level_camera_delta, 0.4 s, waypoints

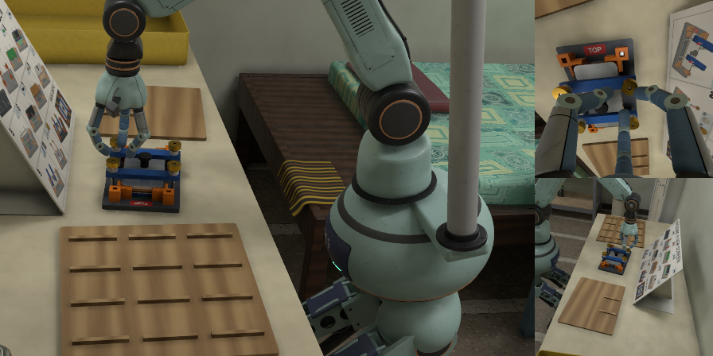R -193 744 1456, -1 100 1, -85 -1 52, 33, tips 0 -25 147, 21 12 146, -21 13 146. Base. Camera 837, 5 47 88, 99 -11 0

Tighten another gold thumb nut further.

R531500527501403499501t500499500i501500500m500500500
